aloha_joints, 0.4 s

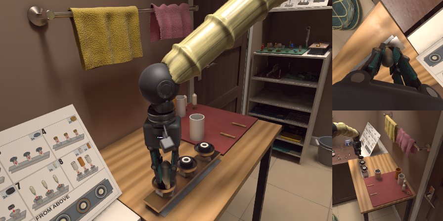R joints 139 -8 42 89 -25 -57 119, 695 196 950, 0 0 -100, 92 39 0, 22. Torso joints 499. Camera 444 556 1315, 50 -76 -41, -85 -53 -6
[2.428, -0.138, 0.730, 1.557, -0.443, -0.996, 2.081, 0.19, 0.499]

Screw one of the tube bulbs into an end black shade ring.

[2.448, -0.159, 0.703, 1.562, -0.403, -0.977, 2.222, 0.11, 0.500]
